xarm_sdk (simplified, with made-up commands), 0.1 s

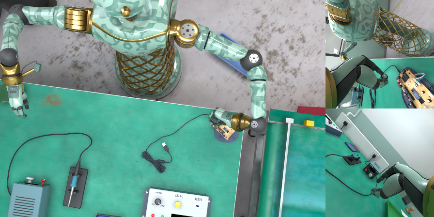R 398 -331 903, 40 5 -92, 91 11 40, 10, tips 12 23 105, 13 56 105, 5 37 62. L 337 331 807, 34 -29 -89, 55 83 -5, 6, tips 13 -26 104, 13 -52 105, 6 -38 53. Camera 443 167 2066, -10 -2 -99, -14 99 -1
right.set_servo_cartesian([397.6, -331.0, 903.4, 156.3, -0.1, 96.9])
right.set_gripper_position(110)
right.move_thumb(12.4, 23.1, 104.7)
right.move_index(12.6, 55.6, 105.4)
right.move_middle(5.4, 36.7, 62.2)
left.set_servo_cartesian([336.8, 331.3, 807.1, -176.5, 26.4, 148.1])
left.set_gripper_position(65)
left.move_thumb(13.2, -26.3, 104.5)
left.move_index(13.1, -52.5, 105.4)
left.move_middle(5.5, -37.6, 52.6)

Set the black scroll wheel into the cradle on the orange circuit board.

right.set_servo_cartesian([397.8, -330.6, 903.5, 156.3, -0.1, 96.9])
right.set_gripper_position(115)
right.move_thumb(12.3, 22.3, 104.3)
right.move_index(12.6, 55.6, 105.8)
right.move_middle(5.3, 36.7, 62.8)
left.set_servo_cartesian([335.0, 356.4, 794.0, -179.6, 30.5, 143.5])
left.set_gripper_position(0)
left.move_thumb(13.5, -34.4, 102.4)
left.move_index(13.6, -45.0, 103.3)
left.move_middle(5.5, -37.2, 53.2)
